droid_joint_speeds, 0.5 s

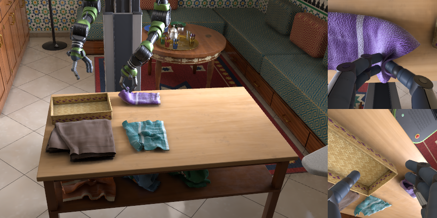R joints 12 -30 119 -10 -51 -143, 348 -259 167, 12 21 -97, -76 64 4, 78, tips 0 -48 145, 12 47 146, -12 47 147. L joints -28 -4 82 42 -68 98, 372 -12 67, 0 -2 -100, -13 -99 2, 4, tips 0 13 145, 12 -8 147, -12 -9 146. Torso joints 804. Base. Camera 2165 -214 1036, -83 19 -52, 20 98 5

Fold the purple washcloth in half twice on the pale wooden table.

[0.00, 0.00, 0.00, 0.00, 0.00, 0.00, 0.38, 0.000, 0.000, 0.000, 0.000, 0.000, 0.000, 0.000, 0.000, 0.000, 0.45, -0.10, 0.13, 0.35, -0.33, -0.39, 1.00, 0.000, 0.000, 0.000, 0.000, 0.000, 0.000, 0.000, 0.000, 0.000, 0.000, 0.000, 0.000, 0.000]
